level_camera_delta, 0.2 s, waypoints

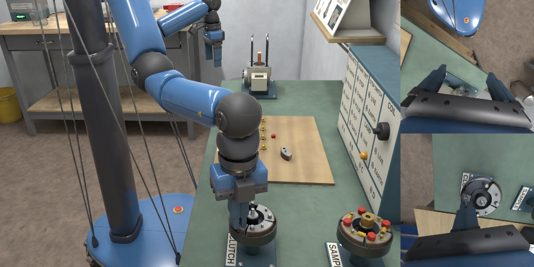R 49 478 519, 0 100 0, 98 0 22, 4. L 31 439 1409, 0 100 0, -30 0 95, 94. Base. Camera 593, -2 48 88, 100 5 0

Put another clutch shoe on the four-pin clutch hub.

R500501500500500500515 L500500500 B500500500
